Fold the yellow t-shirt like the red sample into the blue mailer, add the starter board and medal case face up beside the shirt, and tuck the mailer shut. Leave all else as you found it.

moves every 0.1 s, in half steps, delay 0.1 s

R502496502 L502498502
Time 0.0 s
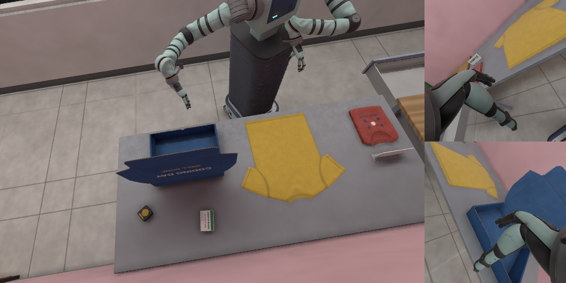C565 R451717415500600500551500414080t513490603i518589604m503590605e457689501 L606723469500600500449500586081t513510603i518411604m503410605e668682493

L500498500
L500496496496500502500
L498492486490500506500
L497488474484500511500e506514510
L495484464475498515500e510518514
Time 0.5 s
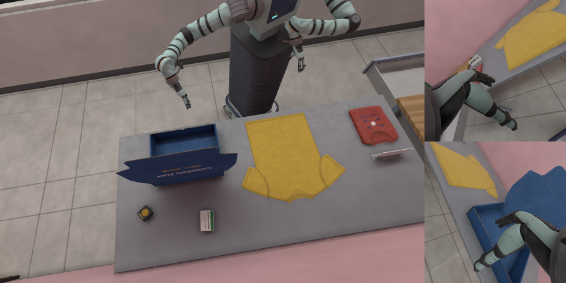C565 R451717415500600500551500414080t513490603i518589604m503590605e457689501 L605722467498600497449502586081t513510603i518411604m503410605e669683494

L496478454469498517500e511522520
L498470448463498521500e513528526
L500462442457498525500e517534533
L504454440451500526500e517540539
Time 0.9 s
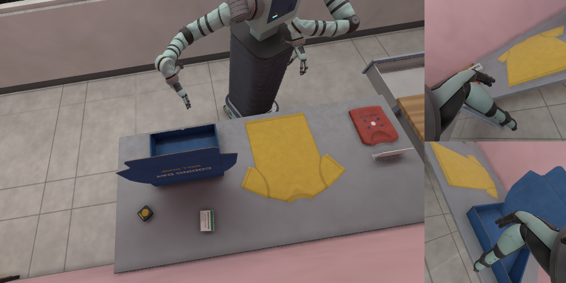C565 R451716415500600500551500414080t513490603i518589604m503590605e457689501 L604717456486596476447513584081t513510603i518411604m503410605e671687498

L510444440447500528500e519542545
L516436444443500528500e518544551
L524430453439504526500e516546559
L527428465437506524500e518548567
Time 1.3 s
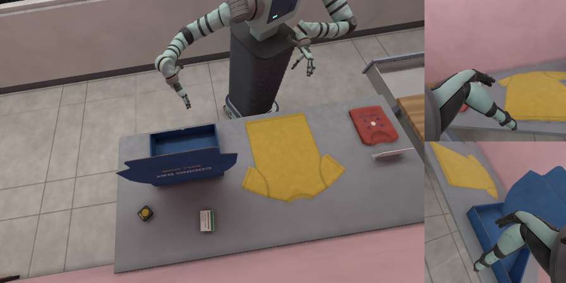C565 R451716415500600500551500414080t513490603i518589604m503590605e457689501 L605705442468576443442532575081t513510603i518411604m503410605e675696507

L531430481439510522500e514548572
L532436497441516516500e511546578
L528444511444520508500e511544582
L521452525446524502500e505538580
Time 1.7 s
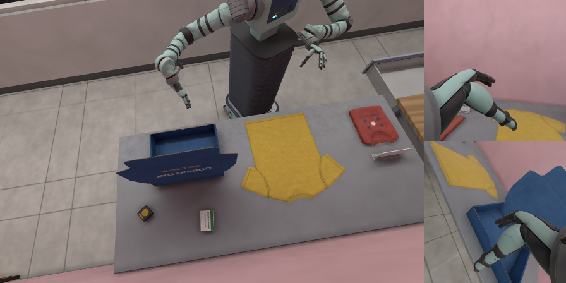C565 R451716415500600500551500414080t513490603i518589604m503590605e457689501 L611690436454540420441553561081t513510603i518411604m503410605e679705522

L515462537450530494500e503532580
L507472542456536485500e502526574
L501484542465540477500e500520562
L501498536477540467500e498514548
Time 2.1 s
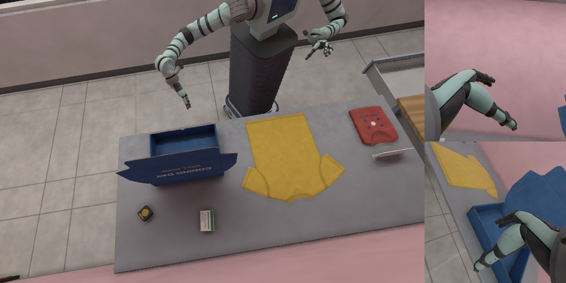C565 R451716415500600500551500414080t513490603i518589604m503590605e457689501 L613680443438514423457576549081t513510603i518411604m503410605e680711538

L507518526489536458500e497510536
L520540513506526450500e497508528
L542562495522512447500e499504520
L570572486534498447500e503498516
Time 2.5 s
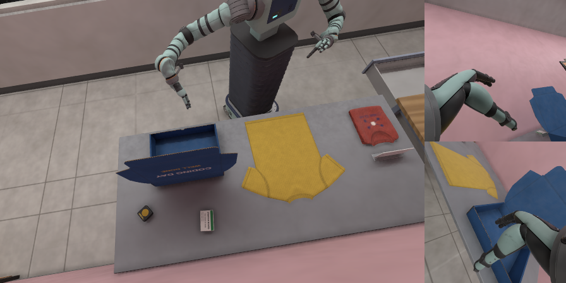C565 R451716415500600500551500414080t513490603i518589604m503590605e457689501 L615685449426530439495587550081t513510603i518411604m503410605e680713547

L601582481544482449500e504498514
L627582482550466454500e504498514
L644574489549454460500e504498512
L656560499547444468500e502498512
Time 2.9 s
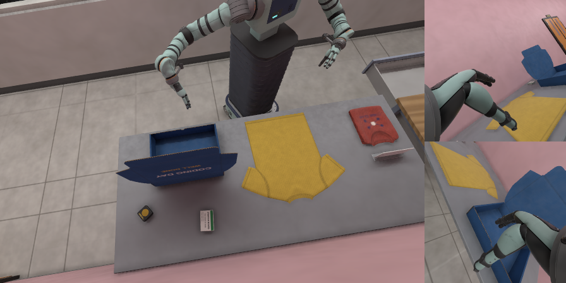C565 R451716415500600500551500414080t513490603i518589604m503590605e457689501 L636704445451571449516565575081t513510603i518411604m503410605e681713550

L660548511541438471500e500500510
L653532521535438475500e500500508
L641520531529440481500e502500506
L623512536523444485500e502500506
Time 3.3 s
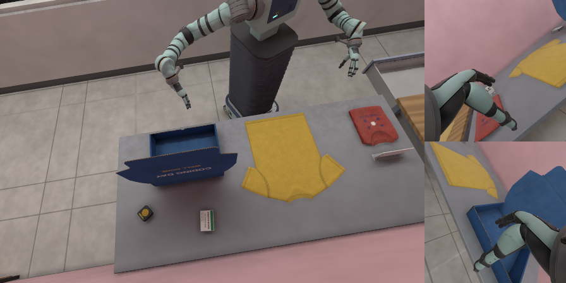C565 R451717415500600500551500414080t513490603i518589604m503590605e457689501 L671716447488592462489537592081t513510603i518411604m503410605e682712553

L603506537517450485500e500500506
L583498535512458488500e500500504
L559496528508470490500
L535496517506482494500
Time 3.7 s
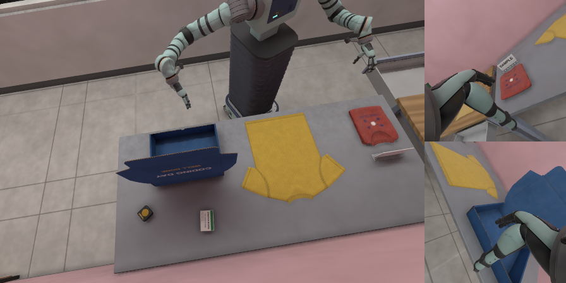C565 R451716415500600500551500414080t513490603i518589604m503590605e457689501 L695718456508596474457527586081t513510603i518411604m503410605e682712555

L516496509502490496500
hold
hold
hold
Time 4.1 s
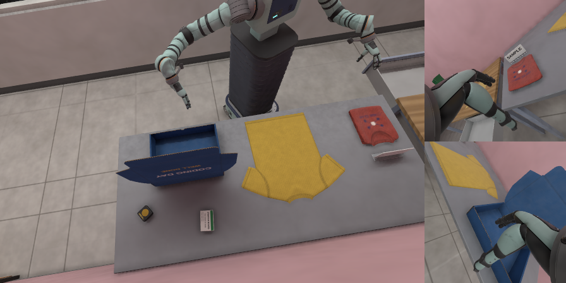C565 R451717415500600500551500414080t513490603i518589604m503590605e457689501 L700718458513597478450526583081t513510603i518411604m503410605e682712555

hold
hold
hold
L502496502
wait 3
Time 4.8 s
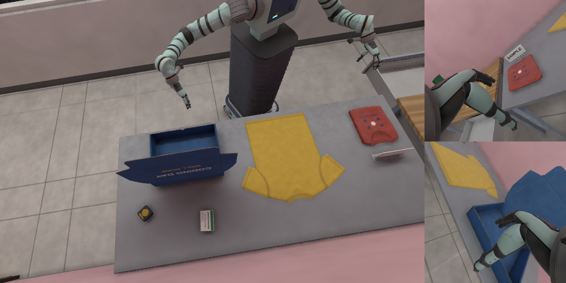C565 R451717415500600500551500414080t513490603i518589604m503590605e457689501 L700718458514597478451526583081t513510603i518411604m503410605e682712555

R504498500
R512502494498496500500
R531506483496490498500
R553512472494486496500e505510482
R575516460490480494500e507514474
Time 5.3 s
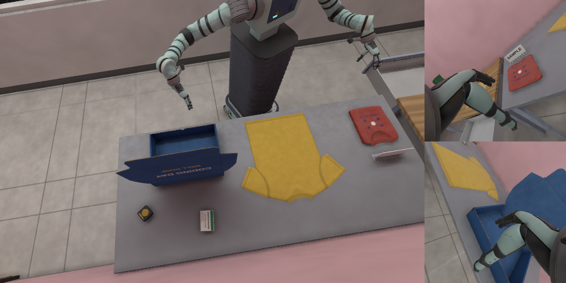C565 R454718413501600499554499416080t513490603i518589604m503590605e457690499 L700718458514597478451526583081t513510603i518411604m503410605e682712555

R598520453486474490500e511520466
R622520448484468487500e515524458
R646516445482464485500e520526449
R670512450481462481500e524526443
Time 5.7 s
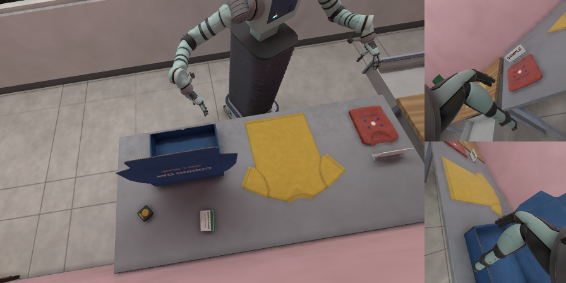C565 R475723402508599491569488428080t513490603i518589604m503590605e459694492 L700718458514597478451526583081t513510603i518411604m503410605e682712555

R691504458477458477500e528526439
R709494473475456473500e534526433
R722482491477456469500e538524429
R732470512477454465500e545518425
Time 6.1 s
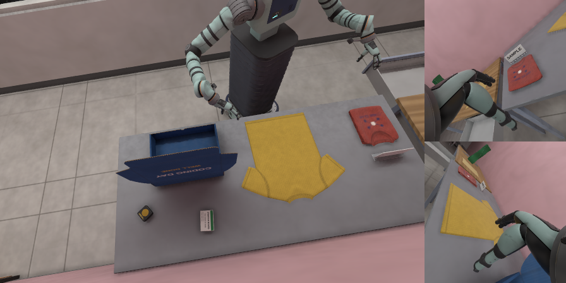C565 R516725393528594481583467456080t513490603i518589604m503590605e465699478 L700718458514597478451526583081t513510603i518411604m503410605e682712555

R735456536477456459500e551514422
R734436558480460451500e557512422 L500496504
R730414576484464443500e565510418
R713396585492474438500e575506416
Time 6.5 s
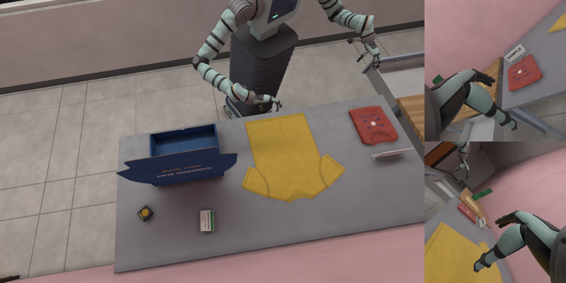C565 R568715399559579482578439490080t513489603i518589604m503590605e476702461 L700718458514597478451526583081t513510603i518411604m503410605e682712555

R683392582504490440500e581504425
R648406567516502450500e580504437
R616428548523512467500
R593454529527520485500e575504458
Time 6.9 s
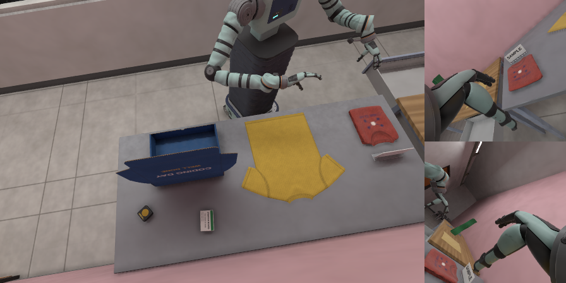C565 R609693416587548489548412495080t513489603i518589604m503590605e492701444 L700718458514597478451526583081t513510603i518411604m503410605e682712555

R576476515530524499500e573504466
R566500510532522515500e569504474
R555518518529516527500e567502478
R547530534525508539500e563498482
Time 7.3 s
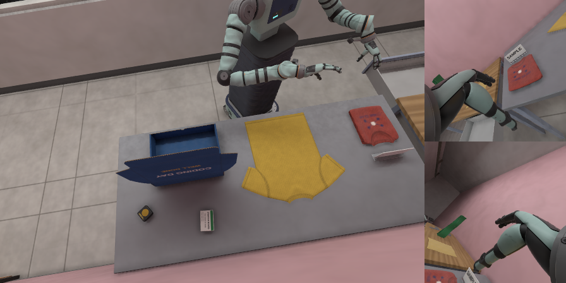C565 R628688419586549486543415468080t513489603i518589604m503590605e508702436 L700718458513597478451526583081t513510603i518411604m503410605e682712555

R540540549518498547500e563496484
R530542567512488550500e561492484
R517544581508478554500e559490484
R507538588502470554500e557486486
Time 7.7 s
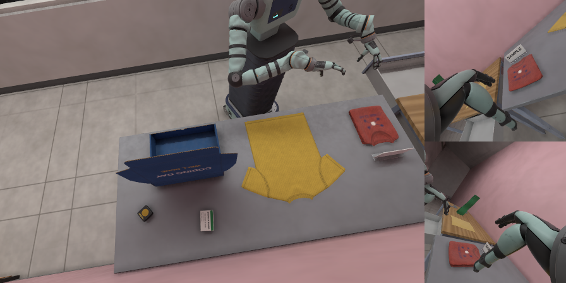C565 R636698430565576495567439458080t513489603i518589604m503590605e521702433 L700718458513597478451526583081t513510603i518411604m503410605e682712555

R495532590496464552500e554482488
R485526586492458548500e548482490
R477520577491456544500e544482491
R474512567491458538500e540482491
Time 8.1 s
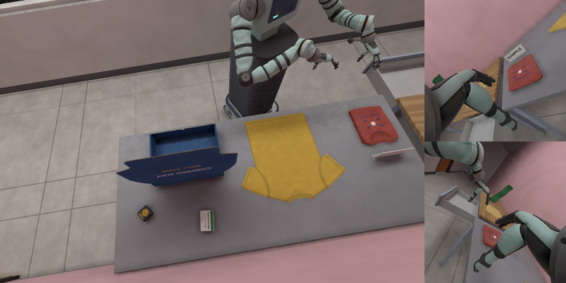C565 R635707449532595505593470481080t513489603i518589604m503590605e533699431 L700718458513597478451526583081t513510603i518411604m503410605e682712555

R474508557491462532500e534484493
R474504545491466524500e530488495
R477502533493472518500e522490497
R483500523496480514500e518492499
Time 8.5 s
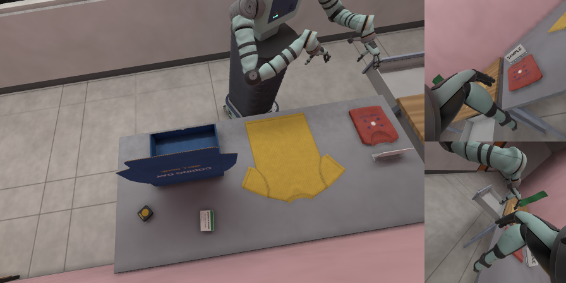C565 R629710462507600503599492511080t513489603i518589604m503590605e540696430 L700718458513597478451526583081t513510603i518411604m503410605e682712555

R487498516496486510500e512494500
Re506496500
hold
hold
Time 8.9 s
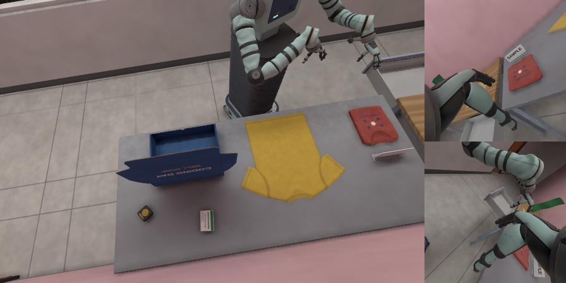C565 R626711465500600500598500522080t513489603i518589604m503590605e543695430 L700718458513597478451526583081t513510603i518411604m503410605e682712555

hold
hold
R496496502
R496494502
hold
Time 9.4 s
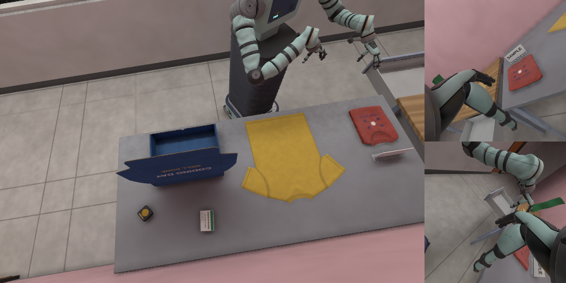C565 R626711465500600500598500522080t513489603i518589604m503590605e543695430 L700718458513597478451526583081t513510603i518411604m503410605e682712555

hold
hold
R498502502e498494492 L498502500
R498514502e495486478 L498514500e500518498
R498530500502500500500e495490468 L498530502e502534496
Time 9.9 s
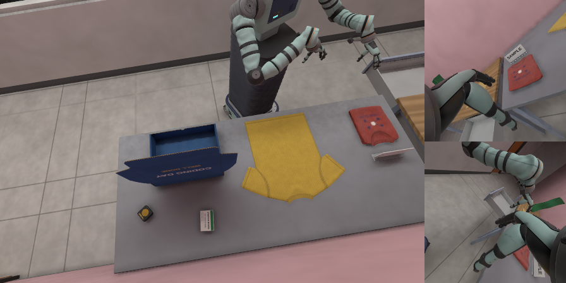C565 R626711465500600500598500522080t513489603i518589604m503590605e543694429 L700718458513597478451526583081t513510603i518411604m503410605e682712555

R498540498e499500468 L498542500502500500500e502546496
R498550498e499510472 L498550500e500550498
R498548500e503516478 L498548500e500548500
R498538502e505520480 L498540502e502546498
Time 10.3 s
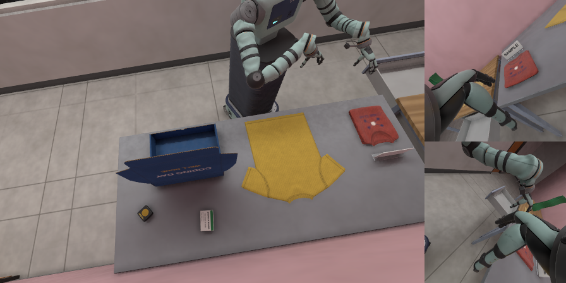C565 R626720465500600500598500522080t513489603i518589604m503590605e542694423 L700728458513597479451525583081t513510603i518411604m503410605e682721555

R498534504e509522480 L498534502e504544496
R498538502e507524480 L498536502e506544496
R498538500e509524480 L498540502e506546498
R498536500e509524480 L498538500e506546496
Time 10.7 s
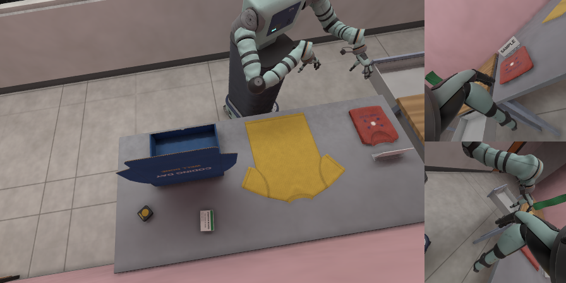C565 R626730465500600501598500522080t513489603i518589604m503590605e543699419 L700738458513597478451525583081t513510603i518411604m503410605e683731555

R498534502e511522480 L498534500e506544494
R496534502e511518480 L498530502e508542496
R496526502e513512478 L498522502e510540494
R498512502e513498480 L498510502498500500500e510530492
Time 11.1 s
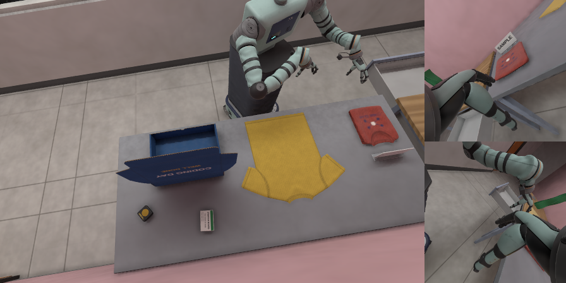C565 R626739465500600500598500522080t513489603i518589604m503590605e546704414 L700747458513597479451525583081t513510603i518411604m503410605e684741554

R498500502e508488488 L498498502
R498496502498500500500
hold
hold
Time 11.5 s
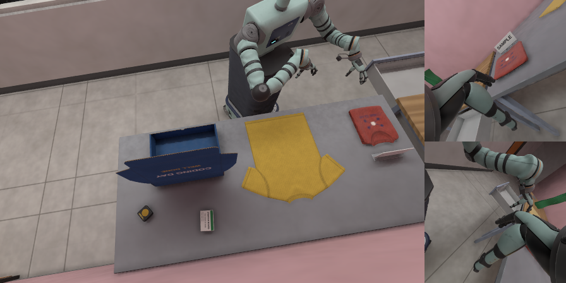C565 R626740465500600500598500522080t513489603i518589604m503590605e548702411 L700748458513597478451526583081t513510603i518411604m503410605e686745554

hold
B501500498
B504498491
B508496480
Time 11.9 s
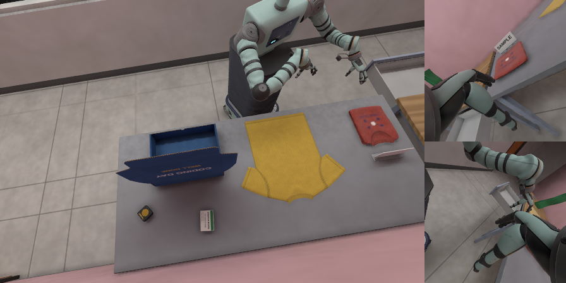C565 R626740465500600500598500522080t513489603i518589604m503590605e547703411 L700748458513597478451526583081t513510603i518411604m503410605e686745553

B513494469
B518493459
B522491450
B525488442
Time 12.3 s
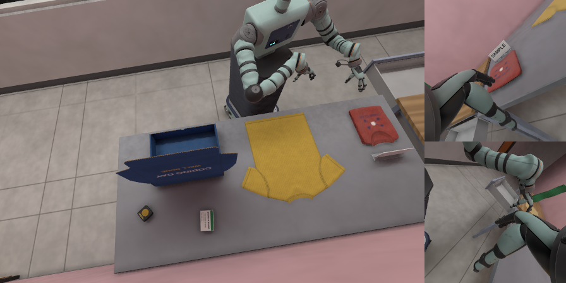C565 R620740455500600500599500513080t513489603i518589604m503590605e537703408 L694748442511597476458526587081t513510603i518411604m503410605e688745537

B528487435
B530486429
B532485425
B533484423
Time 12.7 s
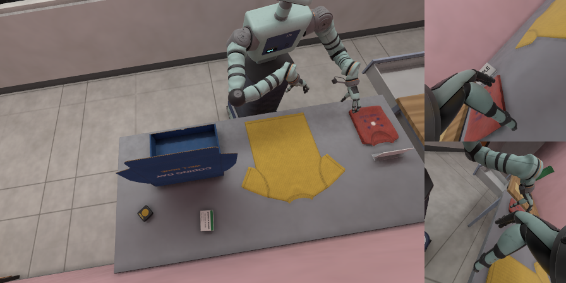C565 R605740434500600500600500493080t513489603i518589604m503590605e515703405 L675748407506597475476526594081t513510603i518411604m503410605e688745502

B533484422
B533484422
B532485425
B530486430
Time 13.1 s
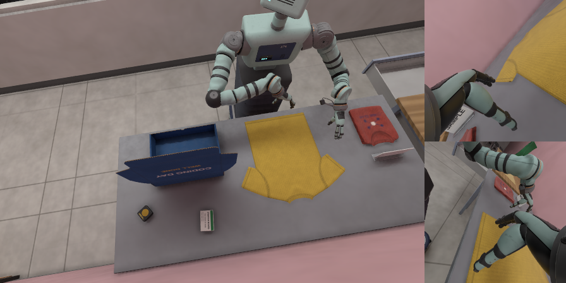C565 R582740413500600500595500470080t513489603i518589604m503590605e487703406 L643748370500597474499526597081t513510603i518411604m503410605e678745461

B527487436
B525488442
B521490450
B517492460
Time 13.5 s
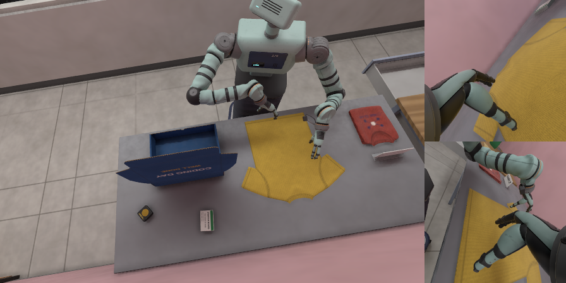C565 R559740401500600500588500452080t513489603i518589604m503590605e465703413 L610748347495597475518526595081t513510603i518411604m503410605e663745428

B513495470
B509497481
R504496504500500500500 B504498492
hold
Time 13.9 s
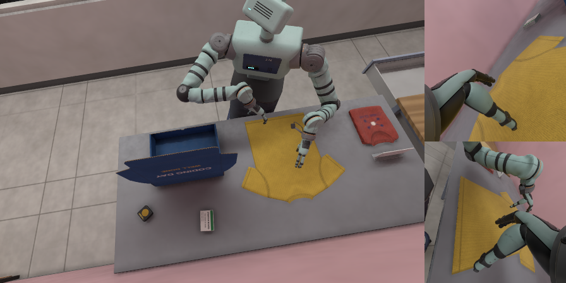C565 R547740396500600500582500443080t513489603i518589604m503590605e455703417 L593748338493597475527526593081t513510603i518411604m503410605e653745413

L500496504
R500498502
hold
hold
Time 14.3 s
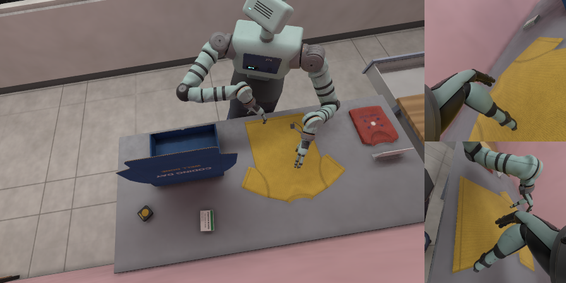C565 R547740397500600500582500443080t513489603i518589604m503590605e454703417 L592748338493597475527526593081t513510603i518411604m503410605e652745413

hold
hold
R498500504500496500500t500502501i500498501m500498500 L488496496500504500500t500498501i500502501m500502500
R498506504500492500500t500507501i500493501m500492500 L474496487502510498500t500493501i500507501m500508500
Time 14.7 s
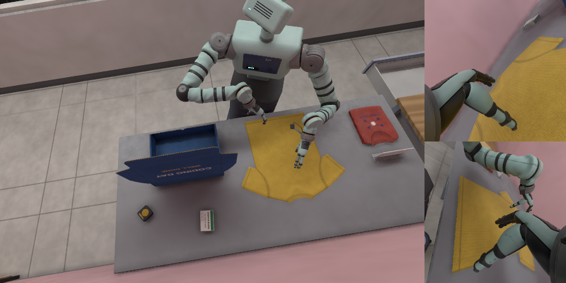C565 R547740396500600500582500443080t513489603i518589604m503590605e454703417 L592748337493597475527526593081t513510603i518411604m503410605e652745413

R496510504500490500500t500511501i500489501m500488500 L459498481504518496500t500489501i500511501m500512500
R494514506500486500500t500512500i500488500m500488500 L447498474504522496500t500488500i500512500m500512500
R494516508500482500500t500512500i500489500m500488500 L437496470506526496500t500488500i500511500m500512500
R494518508500480500500t500512500i500489500m500488500 L433496468506528496500t500488500i500511500m500512500
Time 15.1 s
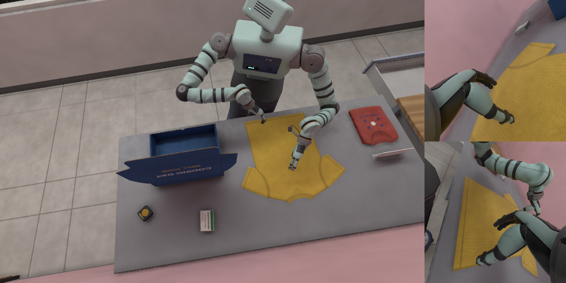C565 R546743397500600500587500450066t513500605i518578605m504579605e453705419 L584748333492597479539523589066t513500605i518422605m503421605e648743405

R494518508500480500500t500512500i500489500m500488500 L431498468506530496500t500488500i500511500m500512500
R494518508500480500500i500496500m500498500 L429498470506530494500i500504500m500502500
R492520508500480500500t500501500i500499500m500499500 L429498472506530494500t500499500i500501500m500501500
R492520510500480498500t500499500i500499500m500499500 L429500474506530496500t500501500i500501500m500501500
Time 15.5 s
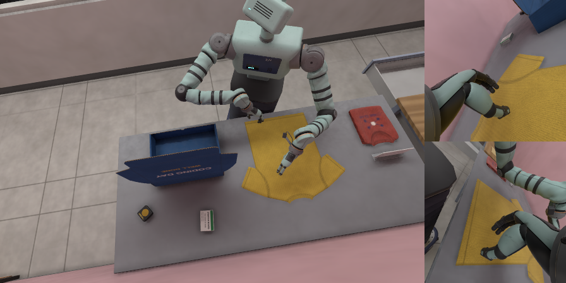C565 R545747398499600500593501464040t513513604i518566605m504566605e452707421 L569749326493599486558516580041t513487604i518434605m504434605e639738393

R494518508500480498500t501510499i500491499m500494499 L429500474506530496500t500490498i500509499m500506499
R494518508500480500500t500501500i500498500m500498500 L429500476506530496500t500499500i500502500m500502500
R494518508500480500500t500507499i500496499m500497499 L431502478506530496500t500494499i500504499m500503499
R494518508500480500500t499497500i500502500m500500501 L431504478504530496500t500503500i500498500m500500501
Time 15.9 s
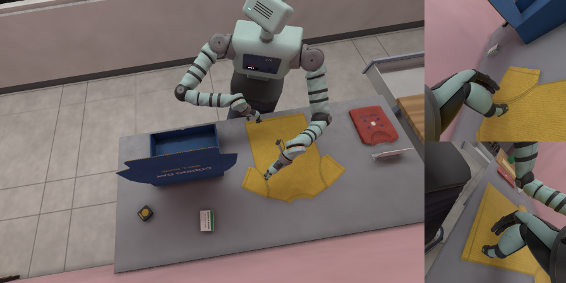C565 R543752399500600500598500479032t513518604i518561605m504564605e450710423 L554750319494600493575509565032t513482604i518439605m504436605e626731384

R494518508500480500500 L431510480504528496500t500502500
R496518508500480500500 L431516482504524496500t500503501
R496518508498482500500 L434526486502520494500
R496514506498484500500 L442534488500518496500
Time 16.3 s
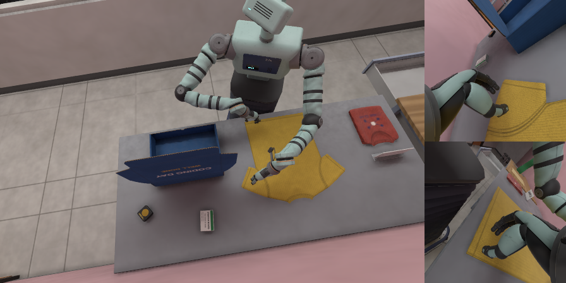C565 R542757401500600500600500494035t513515604i518563605m504564606e450712424 L539753314497600499587504549036t513485604i518437605m504436606e610724377

R496510506500488500500m500500499 L456530493500514496500m500500499
R498508506500492500500 L470522497500510498500
R500504504500496500500 L484510501
hold
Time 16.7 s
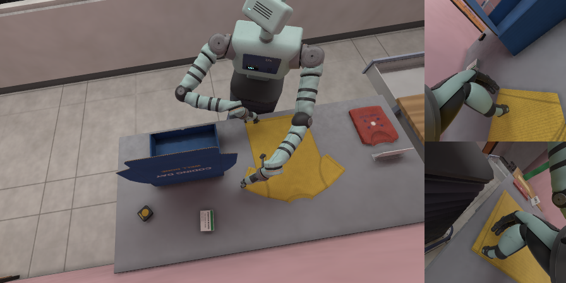C565 R541760401501600500600499504036t513515604i518563605m504564605e450714425 L529760312500600500592500539036t513485605i518437605m504436605e596718376

L502498502
hold
hold
hold
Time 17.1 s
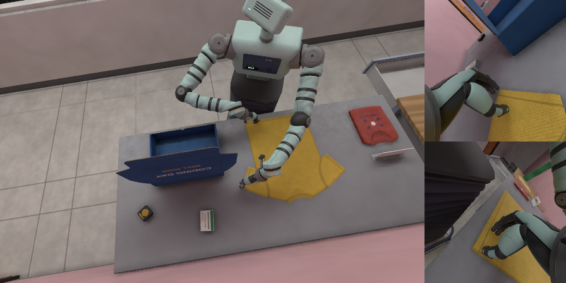C565 R541760401501600500600499504036t513515604i518563605m504564605e450714425 L528760312499600500592501538036t513485605i518437605m504436605e595718377

L502496504
R502500502 L504500504
R502508500 L506508504
R502514500 L506512504
R502514502 L504512504
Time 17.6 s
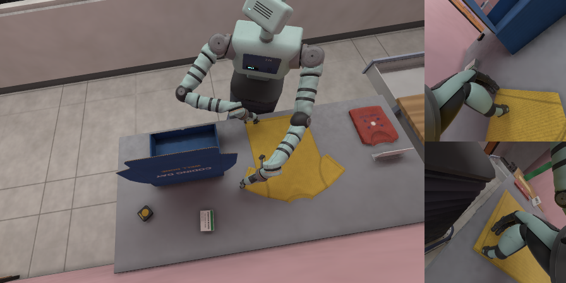C565 R541762401501600500600499504036t513515604i518563605m504564605e450715425 L529762312499600500592501538036t513485605i518437605m504436605e595719377

R502510502 L502510502
R502508502 L502508502
R500506502 L502504504
R500504502
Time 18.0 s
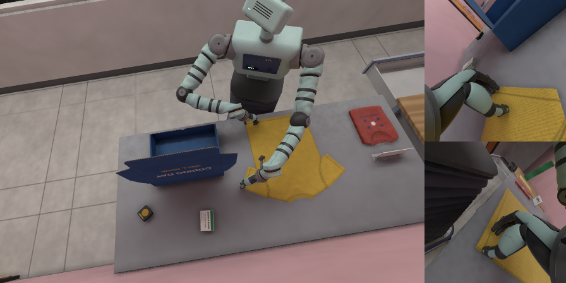C565 R541765401501600500600499504036t513515604i518563605m504564605e451717426 L529765312499600500592501538036t513485605i518437605m504436605e595720377

L502500504
hold
R500500502500500502500m500500501
hold
hold
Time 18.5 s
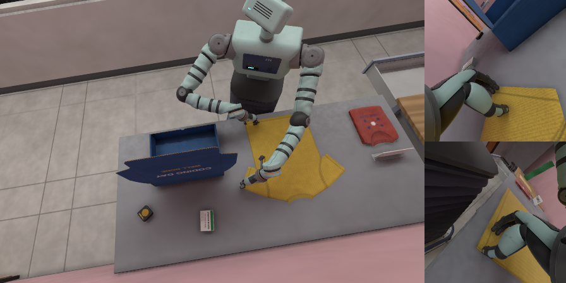C565 R541765401500600500600500504036t512515604i518563605m503564605e451717426 L529765312499600500592501538036t513485605i518437605m504436605e595720377

R502500502500500498500t501504500i500498500m500499500 L502500504500500498500t500496499i500502500
R504500502500500496500t501515498i500491499m500495499 L504500504500500496500t501486497i500508499m500504499
R504500502t502526493i500484497m500492498 L506498504t502476493i500515497m500507498
R506500500t503529489i499481494m500490497 L506498504t503471490i499519495m500510498
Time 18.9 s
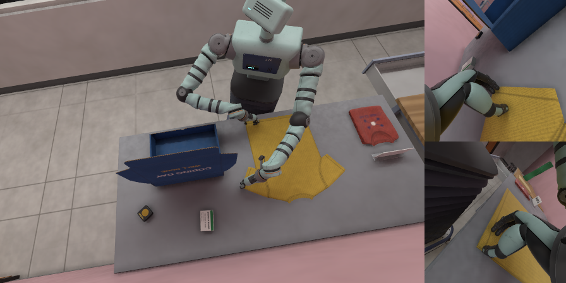C565 R542765401502600500600498504030t513518604i518561605m503562605e451717426 L529765312501600500592499538032t513482604i518438605m504437605e595719377

R506498500t502522491i499484495m500490498 L506498504t502477491i499516495m500510498
R506498502t501512496m500492499 L508496506t501486495i500511497m500509499
Rt502510496 Lt501493498
R504498502t502512495i500488496m500494499 L506496504t501495499m500504500
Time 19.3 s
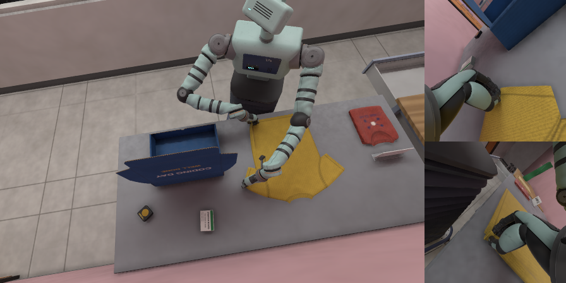C565 R543765401502600500600498504002t513537600i517550603m503553603e452718426 L530765312501600500592499538000t514457597i517452602m504448602e596720377

R506498502t502511496i500489497 L506498504t501497500i499508498
R506498502t502512495i500487496m501494498 L506498504t500500501i499506499m500501501
R506498502m501494498 L506496504t500501502i499505499
R506498502t502515493i500486494m501493497 L506496506t501498500i499507498m500502500
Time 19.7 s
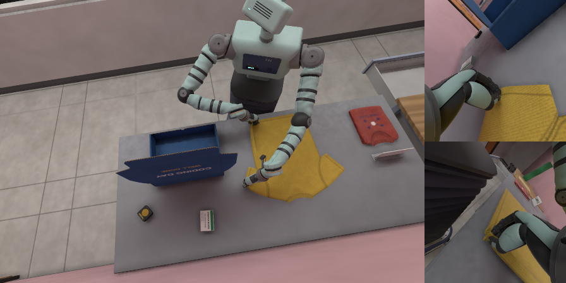C565 R543765401502600500600498504001t514536601i517550604m503551604e452718425 L531765313501600500592499538000t514458599i518453604m504452603e597721378

R506498502t502518491i500484493m500492497 L506498506t502488495i499513495m500505499
R506498502t503519491m500492497 L506498504t503484491i499515493m500507498
R506498502i500483493 L506498504t503484491i500516493
Rt503520490m500492497 L506498504t504485491i500517492
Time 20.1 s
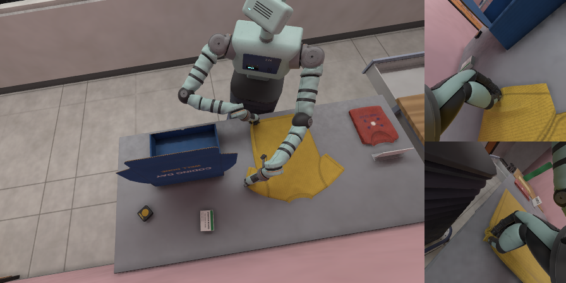C565 R544765401502600500600498504001t513536601i516549604m504550604e453718425 L532765313501600500592499538000t513458600i516453604m503455603e598722378

R504498502i501482493m500491497 Lt501510505i504499501m500498502
Rt504521489i502482492 Lt500507505i504502501m500501502
Li500502501
R500500502t503522489i501482492m501491496 Lt500500502i500503501m500503501
